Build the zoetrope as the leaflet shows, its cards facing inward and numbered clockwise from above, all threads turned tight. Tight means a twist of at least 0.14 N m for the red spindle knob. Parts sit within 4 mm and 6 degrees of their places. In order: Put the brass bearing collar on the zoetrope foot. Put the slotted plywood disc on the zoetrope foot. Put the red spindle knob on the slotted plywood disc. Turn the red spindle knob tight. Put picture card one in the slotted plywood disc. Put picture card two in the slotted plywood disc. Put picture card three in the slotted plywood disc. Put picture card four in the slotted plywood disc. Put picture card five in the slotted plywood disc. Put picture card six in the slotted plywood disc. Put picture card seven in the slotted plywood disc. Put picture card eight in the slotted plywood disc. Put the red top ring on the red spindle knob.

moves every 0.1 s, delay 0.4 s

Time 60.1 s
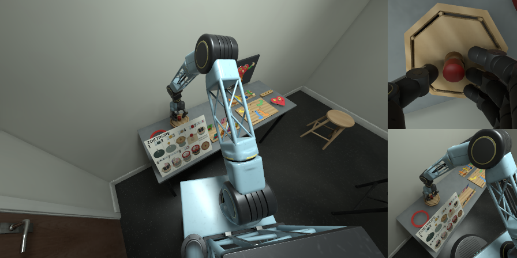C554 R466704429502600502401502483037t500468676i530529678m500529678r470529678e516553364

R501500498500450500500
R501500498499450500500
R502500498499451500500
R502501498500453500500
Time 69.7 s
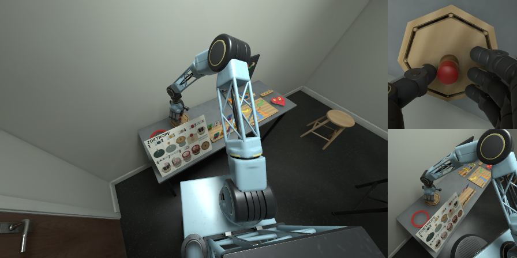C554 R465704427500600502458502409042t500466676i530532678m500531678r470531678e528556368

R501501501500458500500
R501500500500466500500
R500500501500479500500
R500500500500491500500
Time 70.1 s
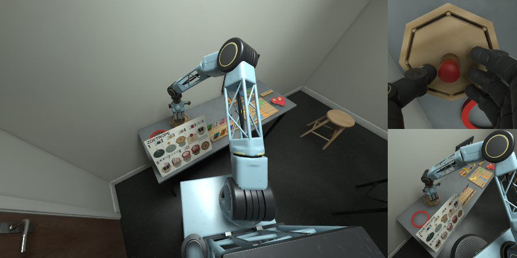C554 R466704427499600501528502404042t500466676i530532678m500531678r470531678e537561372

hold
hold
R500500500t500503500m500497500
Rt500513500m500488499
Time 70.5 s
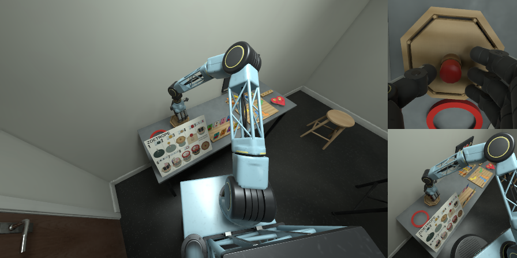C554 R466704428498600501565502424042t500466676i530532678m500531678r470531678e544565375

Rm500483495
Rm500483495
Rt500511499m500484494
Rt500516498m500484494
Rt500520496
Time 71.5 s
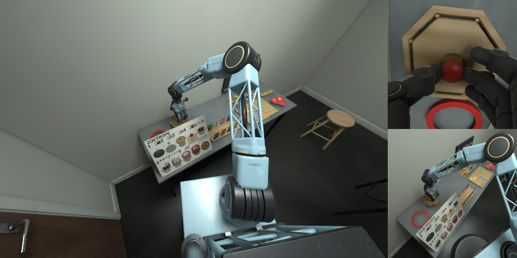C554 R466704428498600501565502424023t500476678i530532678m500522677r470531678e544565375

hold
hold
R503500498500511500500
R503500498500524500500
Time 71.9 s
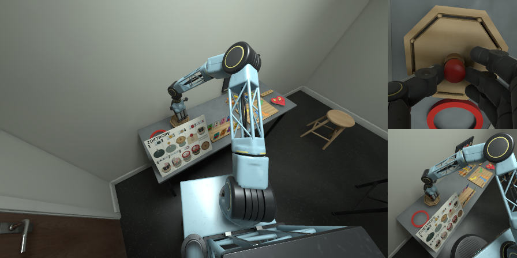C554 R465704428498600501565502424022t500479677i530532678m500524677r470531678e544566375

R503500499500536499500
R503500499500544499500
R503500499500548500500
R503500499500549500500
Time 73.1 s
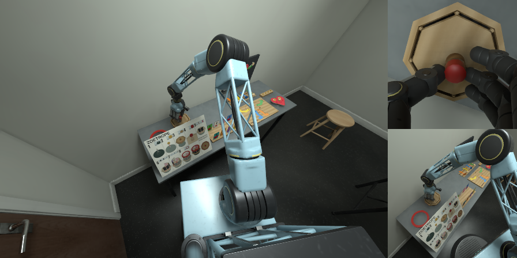C554 R467704429501600502433502426022t500480676i530532678m500525677r470531678e526556368

R498498497501555500500
R498498498501555500500
R498498499501555500500
R497498499500554500500
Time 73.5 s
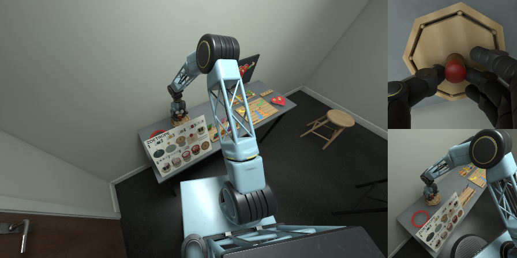C554 R468704429503600501400503492022t500480676i530532678m500525677r470531678e516553364

R497498499500554500500
R497498500501555500500
R496497500501556500500
R497497501501557500500
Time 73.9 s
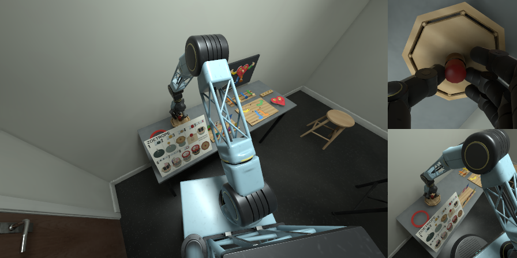C554 R469704428503600499418503556022t500480676i530532678m500525677r470531678e507552359

R498498502501556500500
R498497502501555500500
R499497502501555500500
R500497503501555500500
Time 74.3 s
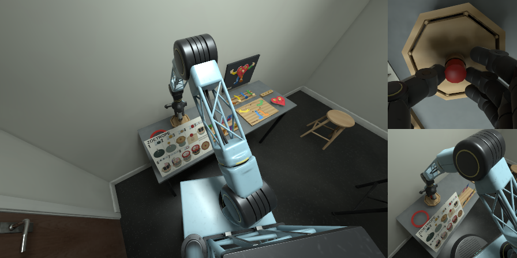C554 R468704426501600497491503600022t500480676i530532678m500525677r470531678e498551355

R501497503501555500500
R501497503501555500500
R500497502501554500500
R501498502501552500500
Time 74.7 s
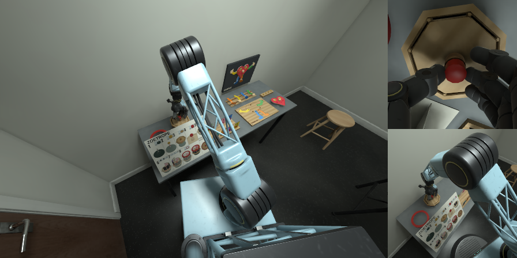C554 R467705426500600497564503577022t500480676i530532678m500526677r470531678e488552350

R501497501501552500500
R501497501501552501500
R502497501500545501500
R502497501500536500500
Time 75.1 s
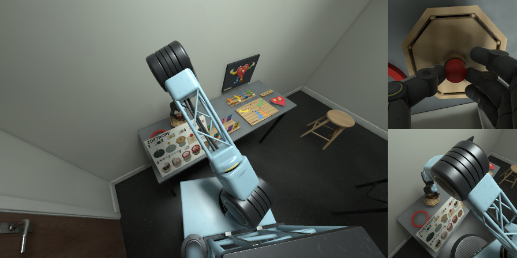C554 R466705427498600498599502511022t500481676i530532678m500526677r470531678e479554346

R502497501500528500500
R502497500501523500500
R502497500501519500500
R502497499500518500500
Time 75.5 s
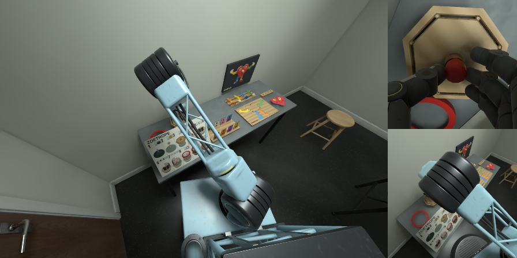C554 R466705427498600500585502447022t500481676i530532678m500526677r470531678e471558341

R501497499500517500500
R502497500500516500500
R501497499500514500500
R501497499501513500500
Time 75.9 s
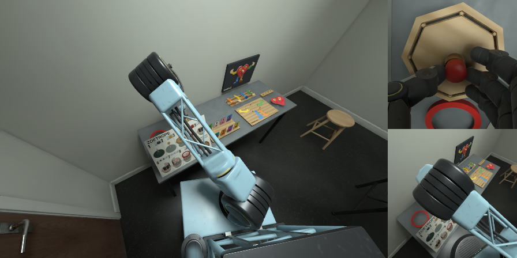C554 R466705428498600501564502423022t500481676i530532678m500526677r470531678e466560339

R501497499501512500500
R501497499500510500500
R501497499500507500500
hold
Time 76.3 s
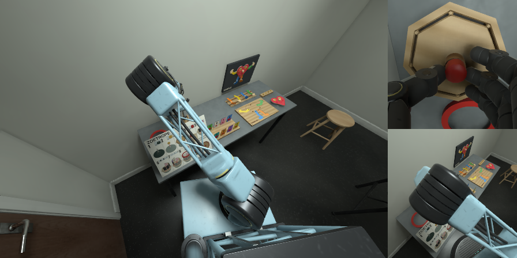C554 R466705428498600501546501411022t500481676i530532678m500526677r470531678e464562338

hold
hold
R501497499500509500500
R501497499500516500500
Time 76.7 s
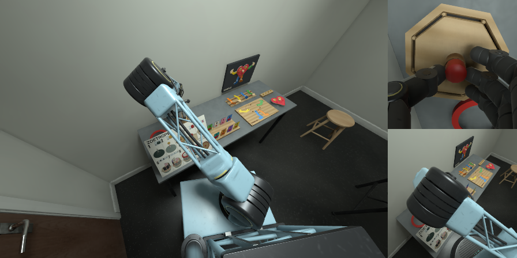C554 R466705428499600501536502407022t500481676i530532678m500526677r470531678e462563337

R501497499500513500500
hold
hold
hold
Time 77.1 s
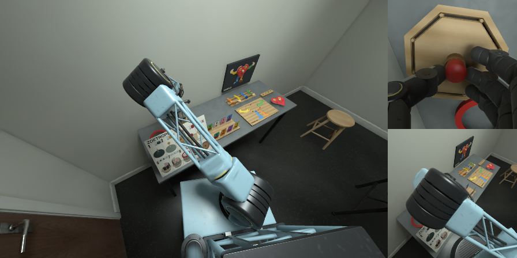C554 R466705428499600501528502404022t500481676i530532678m500526677r470531678e461563336

R500497499501509500500
R501497500501516500500
R501497499500513500500
R500497499500506500500
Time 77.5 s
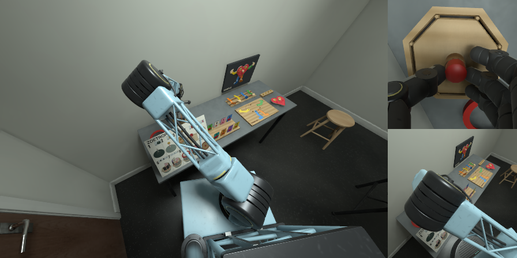C554 R466705428499600501520501402022t500481676i530532678m500526677r470531678e460564336

hold
hold
R499496499500509500500e492504494
R500496500501516500500e480515488
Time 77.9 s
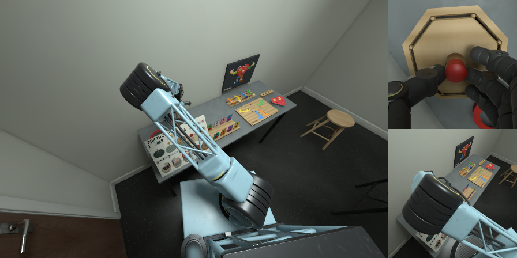C554 R467705429500600502506502400022t500481676i530532678m500526677r470531678e459566335

R499496500501513500500e481515488
Re490507493
hold
hold
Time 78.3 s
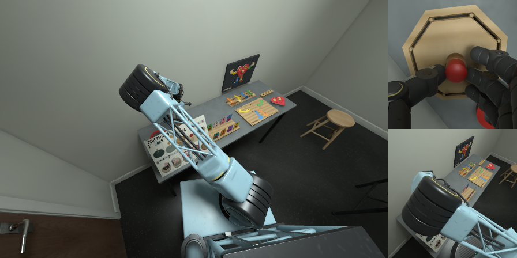C554 R467705429500600501497501400022t500481676i530532678m500526677r470531678e457567335

hold
R498496499500503501500e491508493
R498496500500505501500e483517489
R498496500501506500500e477524486
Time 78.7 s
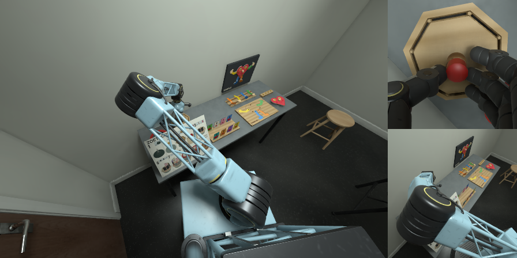C554 R467705429501600502489502401021t500482675i530532678m500527677r470531678e452571332

R499496500501506500500e476528485
R499496500501506500500e475534485
R499497500500507500500e473544484
R498496501501506500500e472553483
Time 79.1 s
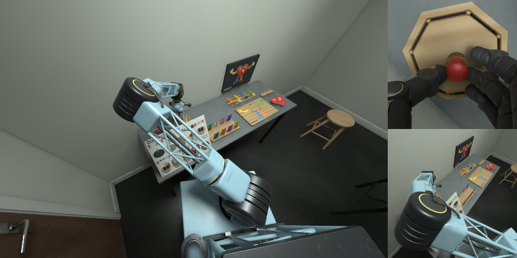C554 R467705429500600501485501401021t500483675i530532678m500527677r470531678e449575331

R496495501501504500500e477548484
Re488526490
hold
hold
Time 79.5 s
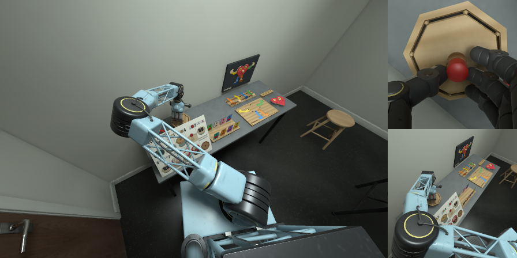C554 R468706429500600501476501403021t500483675i530532678m500527678r470531678e439589326

R500495500501501500500
R500495500501500500500t500498500m500487496
R500495500501499500500t500499500m500499500
R500495500501497500500i500501500m500501500
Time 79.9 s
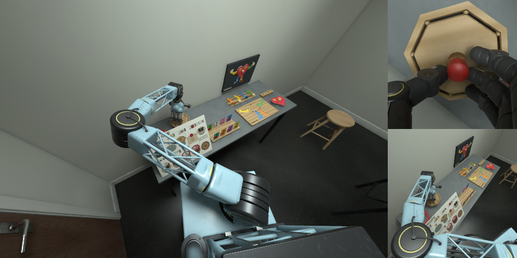C554 R467705429501600501474501403021t500483675i530532678m500528678r470531678e434602322

R500497500500494500500r500501500
R501499499500489500500t500500499i500502500m500500499r500502500
R502500499500483500500i500502500r500503500e501498501
R502501497500475500500t500496500i500505500m500503500r500505500
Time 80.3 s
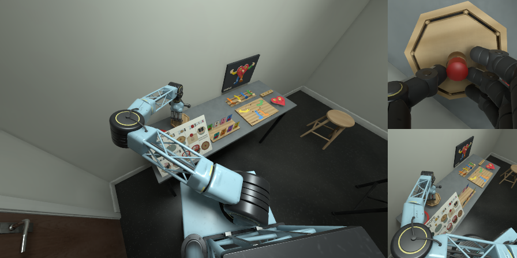C554 R467705429500600502475502403024t500481676i530532678m500528678r470531678e434602322

R503501496499466500500t500488500i500506500m500507500r500506500e502494501
R504501496499462500500t500483500i500504500m500507500
R503501496500466500500i500501500m500503500r500502500
R502501497500474500500t500493500i500499500m500499500r500499500
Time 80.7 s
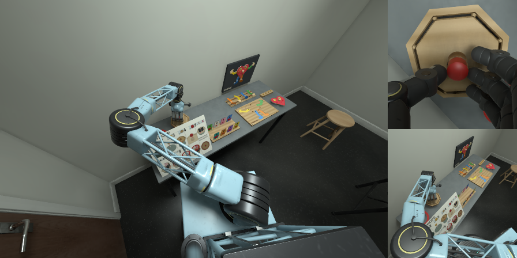C554 R467704429500600502494502400027t500480675i530533678m500531678r470533678e434600322

R502500497500486499500t500499501i500497500m500497500r500498500
Rm500497500r500497500
Ri500497499m500497500r500497500
Rt500501500i500497500m500497500r500497500
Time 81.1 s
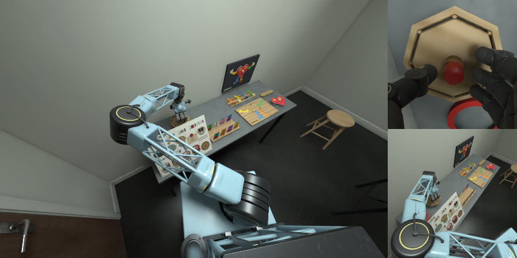C554 R468705427498600501542502409048t500465675i530538678m500537678r470538678e435596322

Rt500514500i500497500m500490501r500497500
Rm500483495
Rm500483495
R500500500t500511499m500483494
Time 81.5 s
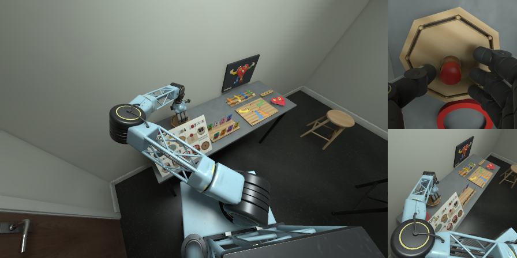C554 R469705427499600501549502413044t500466676i530535678m500533678r470535678e436595322

Rt500515497m500484494
Rt500520495
Rt500524492
Rt500526489
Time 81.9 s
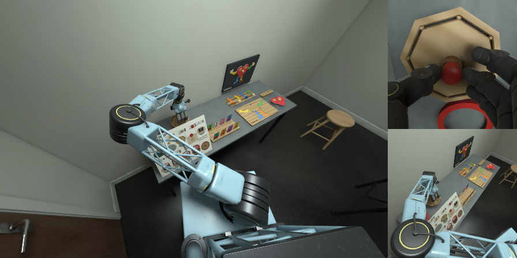C554 R468705427499600501549502413024t500474678i530532678m500522676r470533678e436595322

Rt500528487
hold
hold
R502499497500501500500
R502500497500507500500e498504498
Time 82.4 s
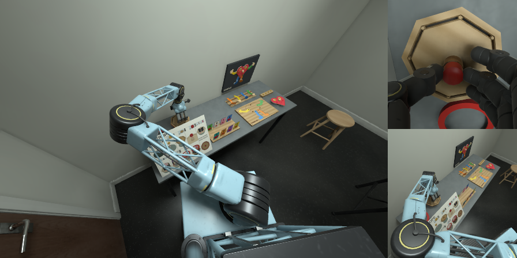C554 R468705427499600502549502413023t500477677i530532678m500524676r470533678e436595322

R502500497500514500500
R502500497500517500500
R501499497500518501500e498504499
R499499497500519501500
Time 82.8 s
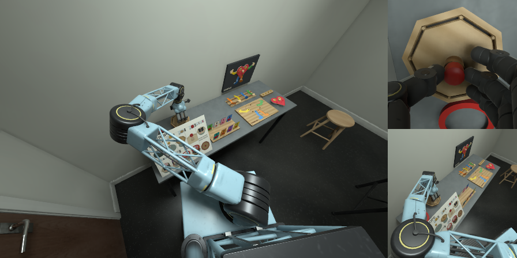C554 R468705427499600501549502413023t500478676i530532678m500525676r470533678e436595322

R499499498500520501500
R498499498500519500500
R498499498500518500500e496506495
R498499498500517500500
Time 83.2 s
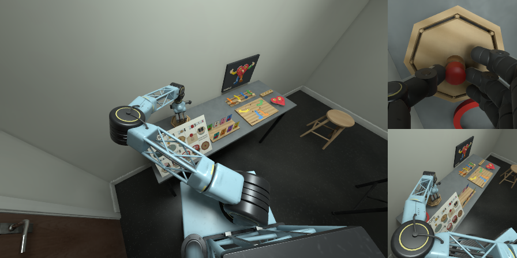C554 R469705427499600501526502403023t500480676i530532678m500527677r470533678e435597322

R498499499500516501500
R499498499500515501500
R499498499501514501500
R498498498501512500500e497504496
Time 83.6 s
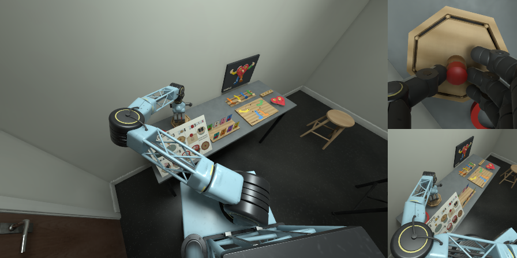C554 R469706427500600501500501400023t500481675i530532678m500527677r470533678e434599321

R498498499500510500500
R498498499500507500500
hold
hold
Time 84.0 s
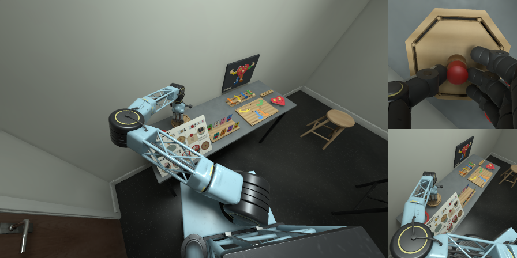C554 R469706427500600501483501401022t500482675i530532678m500528677r470533678e434600321

R501500500500503500500e493526497
R502500500500505500500e487552492
R500499500500505500500e487564490
R497498499e490553491
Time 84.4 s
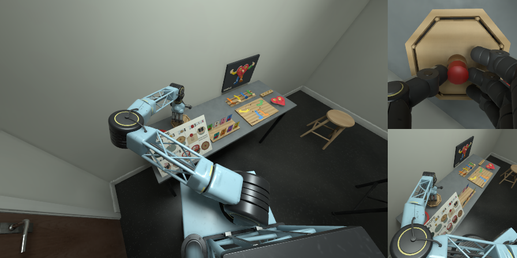C554 R469706426500600501474501403022t500483675i530532678m500529677r470533678e433601321

Re495529495
R497498499501501501500
hold
hold
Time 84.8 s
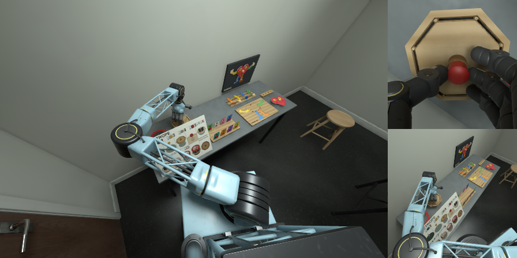C554 R470706427500600501469501405023t500483675i530532678m500529677r470533678e430618319

hold
hold
hold
hold
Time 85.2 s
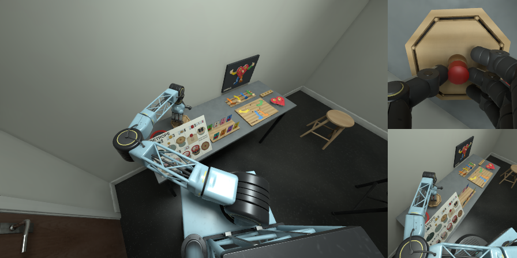C554 R469706426500600501469501405022t500483675i530532678m500529677r470533678e429626317

Rt500497501m500484495
Rt500499500m500495499
Rm500501500
R499499501i500501500r500501500
Rt500502499i500502500m500502500r500502500
Rt500501499m500501500
Rt500498499i500504500m500503500r500504500
Rt500490500i500507500m500507500r500507500
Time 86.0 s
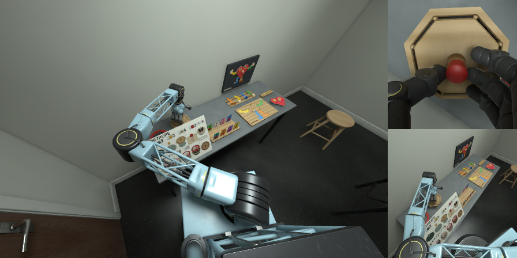C554 R469706426500600501469501405026t500480676i530532678m500529678r470533678e429626317

Rt500483500m500507500
Ri500503500m500504500r500504500
Rt500491500r500501500
Ri500498500m500499500r500498500
Ri500497500m500498500
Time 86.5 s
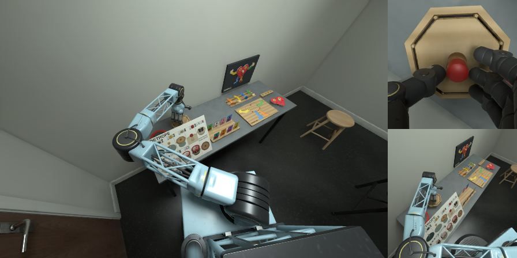C554 R469706427500600501468501405032t500478675i530536678m500533678r470537678e429625317

Ri500497500m500497500r500497500
Ri500497500m500497500r500497500
Ri500497500r500497500
Ri500497500r500497500
Rt500500501r500497500
hold
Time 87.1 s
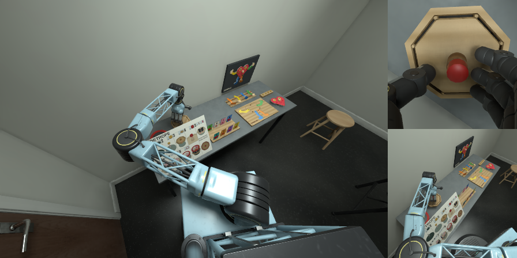C554 R469706427500600502468501405048t500465675i530537678m500536678r470538678e428625317

R500499499500499500500
R500499497500497499500r500499500
R500499497500494499500
R500499497499490500500
R500499498499482500500e500500500
R500500499500474499500
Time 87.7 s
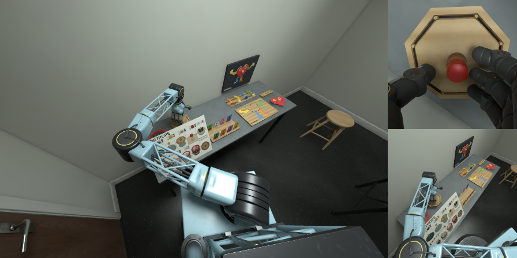C554 R469706426500600501469501405046t500464676i530534678m500534678r470534678e428625317

R499500499500466499500e500501500
R500499499500460499500e500498500
R501500500500458499500e500499500
R499499500500457499500e500499500
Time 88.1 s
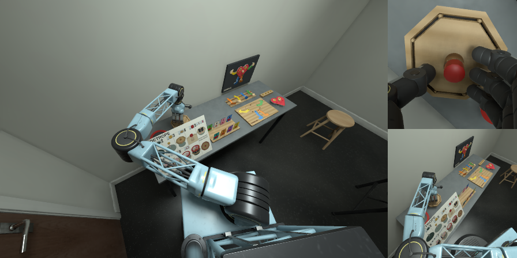C554 R469705425500600501489501401046t500465676i530534678m500534678r470534678e428624316

R499500499499458499500e500500500
R500500499499462499500e500499500
R500500499500469500500e500499500
R500500500500481500500
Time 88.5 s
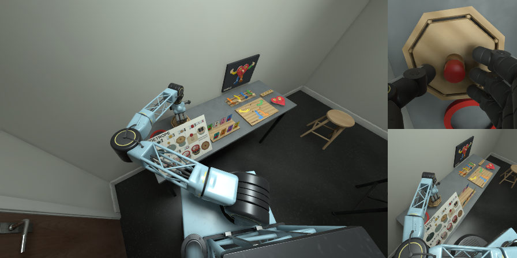C554 R469705425500600501537501407046t500465676i530534678m500534678r470534678e428623316

hold
R500499500500499500500
hold
Rt500509500m500490500
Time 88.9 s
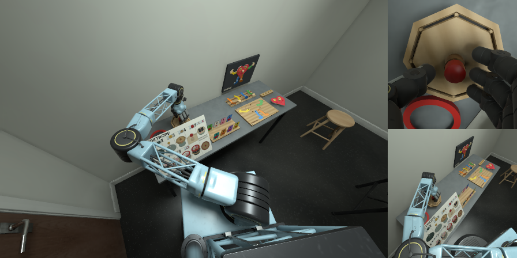C554 R468704425500600501582500443046t500465676i530534678m500534678r470534678e428623316

Rt500515500m500486498
Rm500483495
Rm500483495
Rm500483495
Rt500505499m500484494
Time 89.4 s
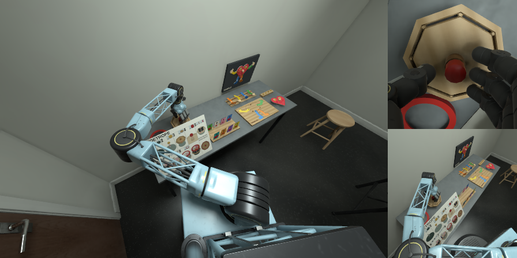C554 R468704425500600501584500445044t500466676i530534678m500533678r470534678e428623316

Rt500507498m500484494
Rt500510497
Rt500512496
Rt500513495
Rt500514494
